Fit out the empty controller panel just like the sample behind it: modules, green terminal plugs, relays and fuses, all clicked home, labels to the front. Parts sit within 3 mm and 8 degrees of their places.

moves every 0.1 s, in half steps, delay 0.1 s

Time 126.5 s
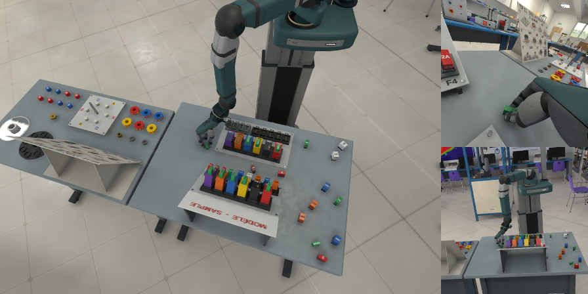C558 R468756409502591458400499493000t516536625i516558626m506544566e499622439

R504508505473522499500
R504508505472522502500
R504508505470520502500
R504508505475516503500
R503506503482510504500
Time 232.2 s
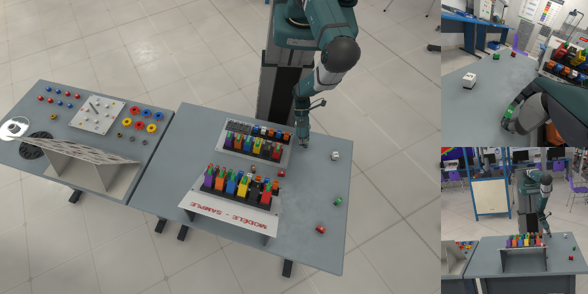C558 R583753407533594488464500407015t515524624i515566626m507543574e576626400

R504502498506476517500m500500497
R505500496506470524500m500500497
R503500497506468524500m500500497
R504502498504468523500
R504502500504468523500m500501498
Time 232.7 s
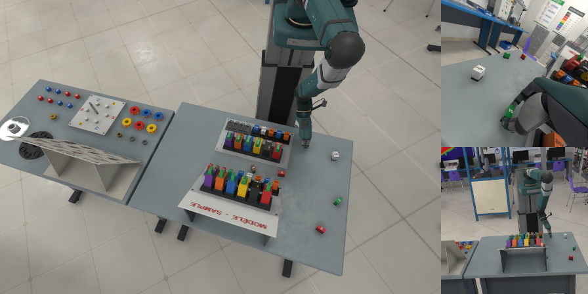C558 R584753407519598496483500401014t515525624i515565626m507543569e578622401

R504500498501468522500
R504502500501468522500
R504502500499466522500
R504502500497466523500
R504502500495466522500
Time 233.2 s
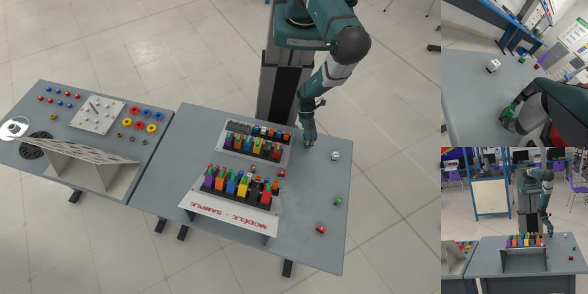C558 R584753407499600500513500401015t516525624i515565626m507544567e581619401

R505504502494466520500
R505504502494466520500
R505502502492468521500
R503502503490468522500
R502504505488468521500
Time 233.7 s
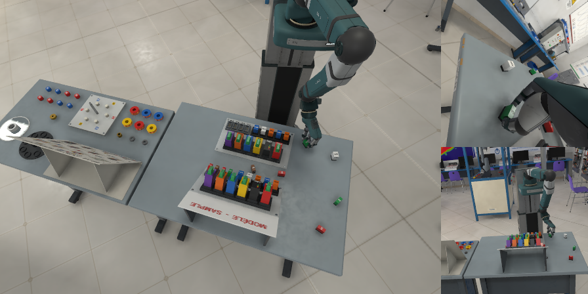C558 R584753407479597489545500411015t515525624i515565626m507544567e585621402

R502504505488468521500
R504504505486470522500
R502504505483470521500
R502504504482472519500
R502506504483478516500
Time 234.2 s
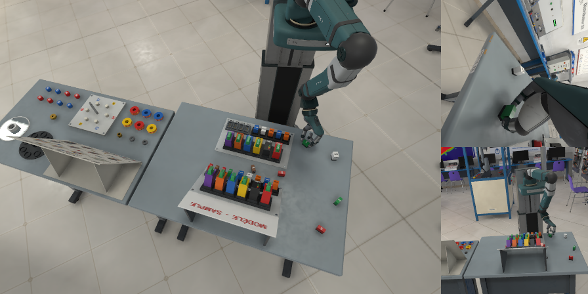C558 R584754407467590472566500425015t515525624i515565626m507544567e588625402

R502504504487484510500
R499502503494492505500
hold
R500502500500500500500
hold
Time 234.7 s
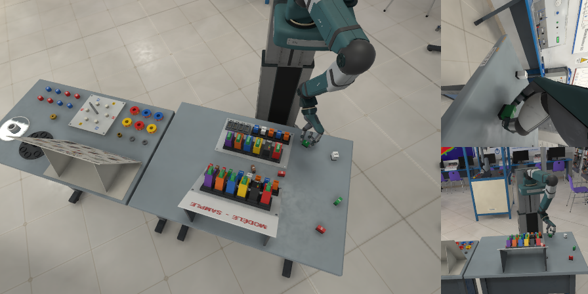C558 R585754407464584459575500434015t515524624i515565626m507544567e589631402

R500500500t501508499i502492498
R496486502t501515497i502486496
R493470503502504499500t502522494i503479492m500500498
R488456503506512493500t502522493i503478492m500500497
R482450504512522488500t502523493i504477492
R473450503520536480500m500500498
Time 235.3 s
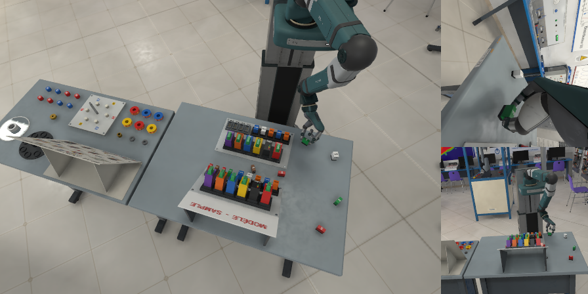C558 R583747408464586464571500429014t515526624i515564625m507544565e586621402

R468456501527550472500
R462464504529560467500
R459472506529564467500
R457478506528566470500
R454482505529568472500
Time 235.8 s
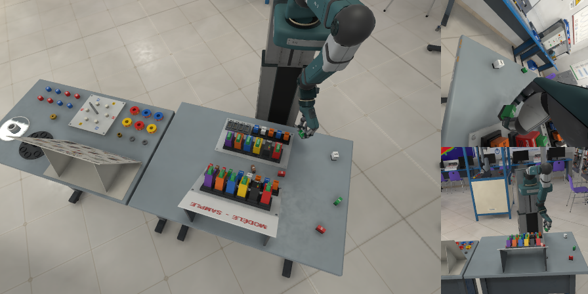C558 R576738410478598497535505406014t515526624i515564625m507544563e576603403

R452486506527570472500
R451488509525572473500
R450492512524572476500
R449494512523572478500
R447494513521572479500
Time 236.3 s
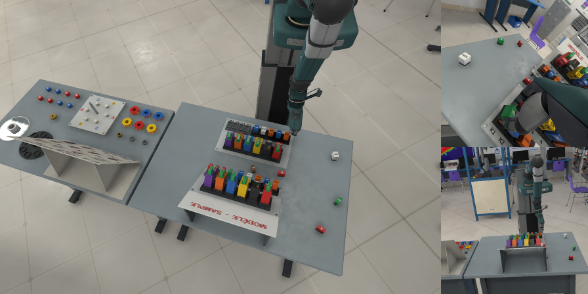C558 R565735413512596525476527407014t515526624i515564625m507544563e560591408

R448496515522574481500
R448498517520574482500
R447498518521574484500
R447498518521572484500
R449500519522574486500
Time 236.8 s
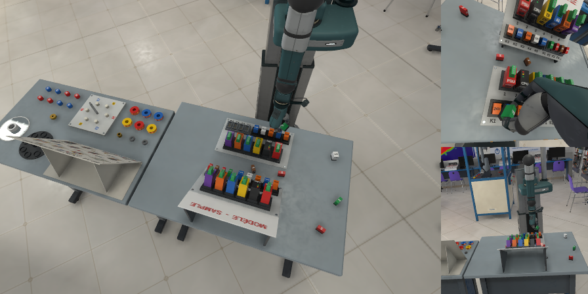C558 R553734417548585521429552454014t515526624i515564625m507544563e542586416

R452500520523574487500
R452500520523574487500
R454502519524574489500
R456502520526572490500
R460502518529572491500
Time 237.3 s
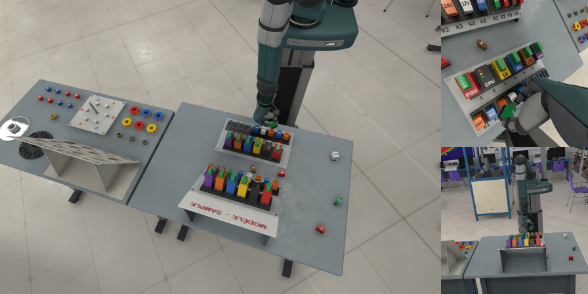C558 R541733421564577501424563513014t515526624i515564625m507544563e531586421

R461504516530572493500
R462506513532572494500
R462504513536570497500
R465506514539570498500
R465508514539568500500
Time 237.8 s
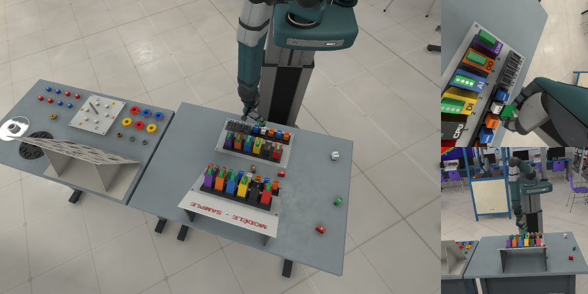C558 R530734426562576480457554572014t515526624i515564625m507544563e520590427

R466510511542566501500
R467512509545562502500
R472518506546554504500
R476520504544546504500
R484524503536536506500t503523493m500501499
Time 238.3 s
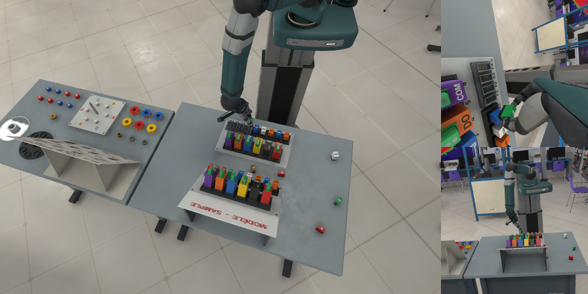C558 R520738429547586479508520598014t515526624i515564625m507544563e513600428

R488526503528526505500
R493528503516514501500
R496526502
R498518501
R500510500499500503500
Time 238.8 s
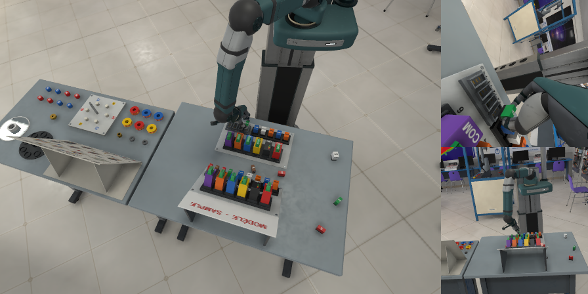C558 R517744430542590489528499596014t515526624i515564625m507545562e510612427

hold
R500502500
R500500500500500500500
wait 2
R501502502499502503500
R502504504500504504500
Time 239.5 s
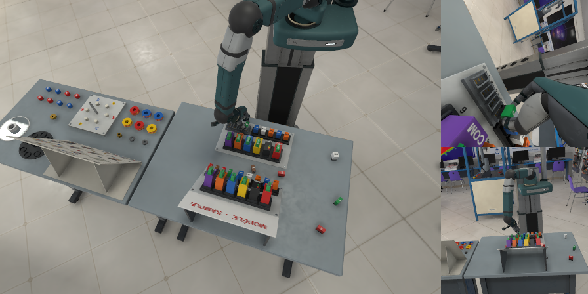C558 R517746430541590488528500596014t515526624i515564625m507545562e510613427

R502504504
R501506502
R502506499
R502508499
R500512500
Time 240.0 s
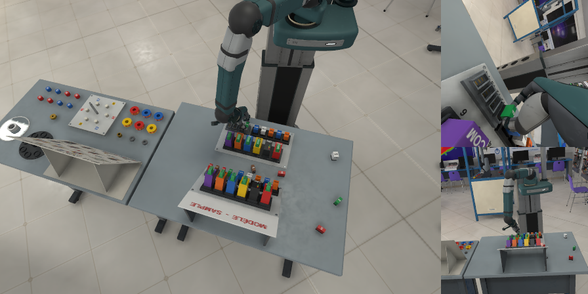C558 R517747431539591487530500595014t515526624i515564625m507545562e510613427

R500516500
R502518499
R501520497501500502500
hold
hold
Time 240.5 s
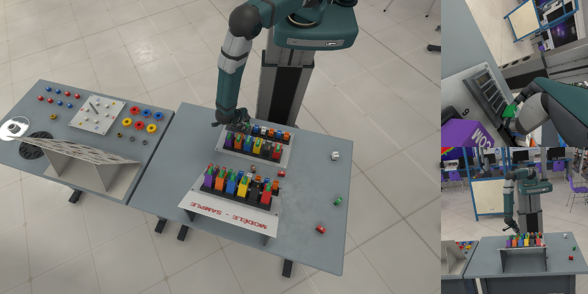C558 R517750430538591487530501595014t514526624i515565626m507545562e510616427

R500504500
R500498500
hold
Rt502523493
hold
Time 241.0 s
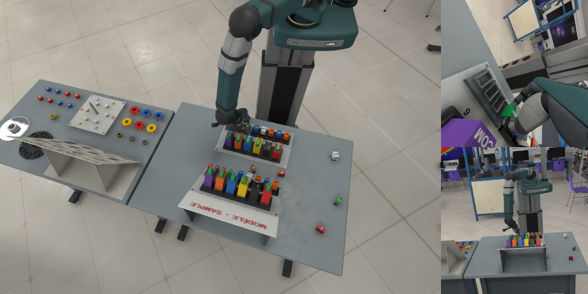C558 R517750430539591488530500595014t515526624i515565626m507545562e510616426

hold
R498498501t501512498i502488497
Rt500499500i500499500
R500498500t500498500i500502500
R500494500t500496500i500504500
R500484500t500493499i500508499m500499503
R501470502497498499500t500494500i500508499m500499506
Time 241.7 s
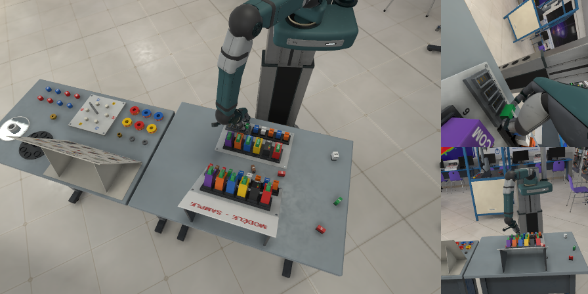C558 R517749430538591488530500595019t515523624i515569626m507545563e510615426

R506452504491492500500t500498500i500504500
R512440503482484499500m499500506
R521440497469468499500m499500505
R526450495460456498500m500499505
R518470496473468499500m500500502
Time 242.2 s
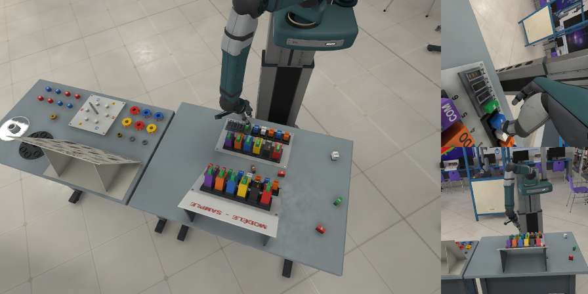C558 R520736430542588478513518598025t515519624i515574626m506544572e513599429

R506488499m500500502
R498500501499498498500
R498500501
R500500500500500500500
R504498498496496502500t500505500i500494500
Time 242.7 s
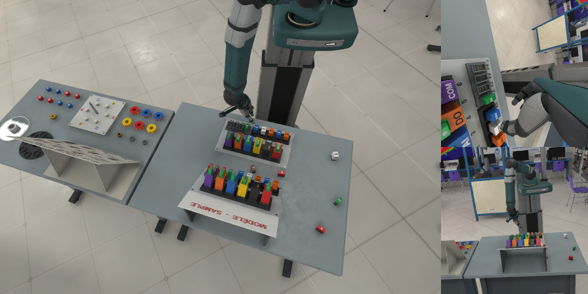C558 R522733430545586476504526597025t515519624i515574626m506544574e515593430

R515490489480474500500
R527482477463448501500i500494500
R534482469458434504500t501500500i500498499
R534484463460430503500t501506499i501492498m500500499
R531488457463428506500t500503500i500499500m500500501
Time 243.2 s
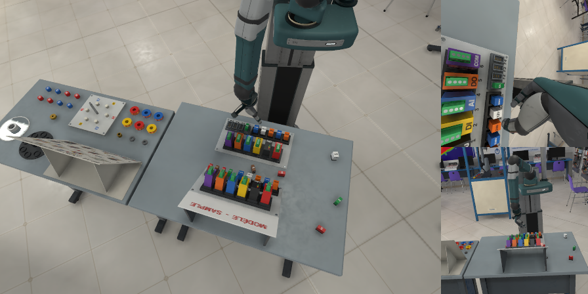C558 R528730424554580474468548582017t515524624i515568625m506544574e521586429

R530492455464426508500t500506499i500494499m500500499
R531494453467426509500t501513497i502487497m500500497
R530496449469426510500t500499500i500503500m500500501
R527498444470426511500m500500502
R528498441471424513500t499492502i498509502m500500502
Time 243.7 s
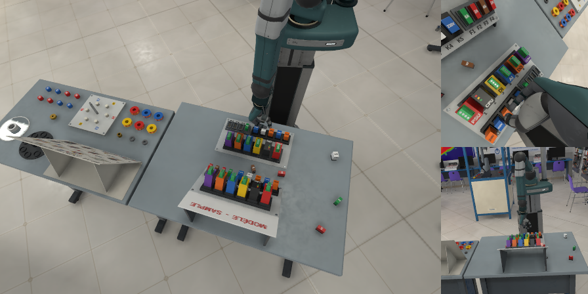C558 R537728412562578490426562526005t516532623i516561624m506544573e532581424

R529500438472424515500i499503501
R530502436473426517500
R531504433474428521500
R530508431473428523500
R530510431474428525500
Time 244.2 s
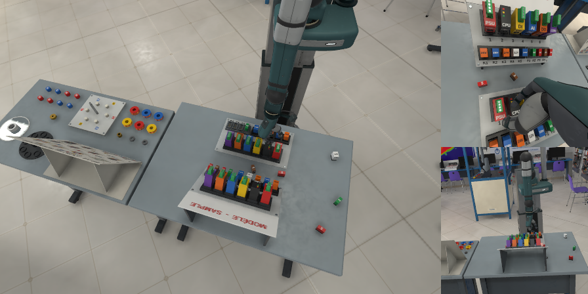C558 R544728396549587509423547457014t515526624i515567625m506544574e543582418

R530514430475428527500
R527520429475430531500
R526528431474432534500
R523538439475438533500
R516544449477448532500
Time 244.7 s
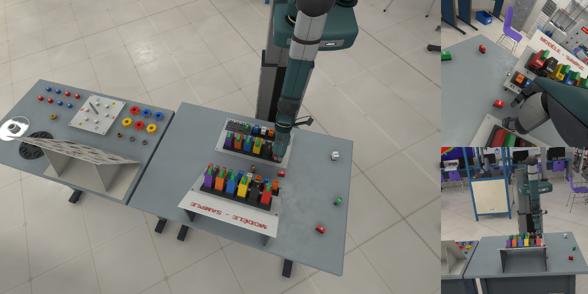C558 R550734378516598509460515410014t515526624i515567625m506544574e551589411

R509552461482464523500
R504554474489478514500
R502546486494490507500
R500534496
R500522500
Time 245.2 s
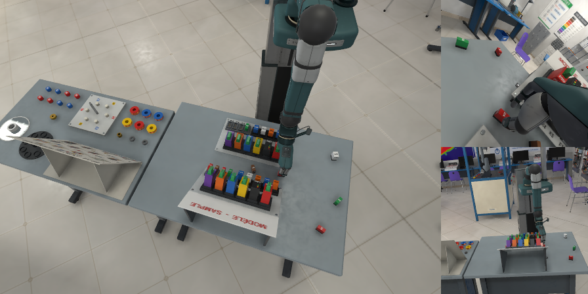C558 R551746370498600500482500402014t515526624i515567625m506544574e554605405

R500512500
hold
hold
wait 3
R498510501t500507500i500495500
R498520501
